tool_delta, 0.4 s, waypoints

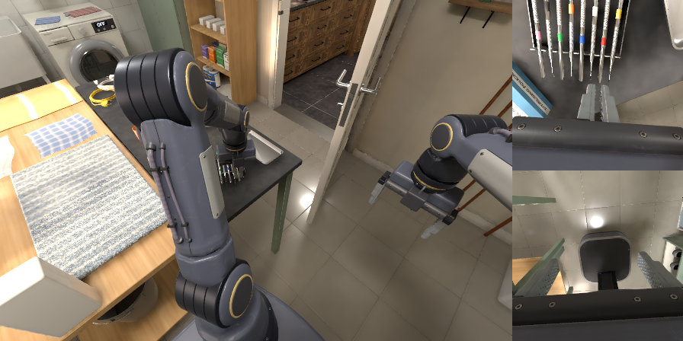R 317 457 273, 0 100 0, 69 0 -72, 110. L -60 589 507, 0 100 -1, 97 0 23, 6. Camera 1514, 0 75 66, 100 0 0

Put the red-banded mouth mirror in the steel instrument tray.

R500500500500500500500 L500501503500500500502
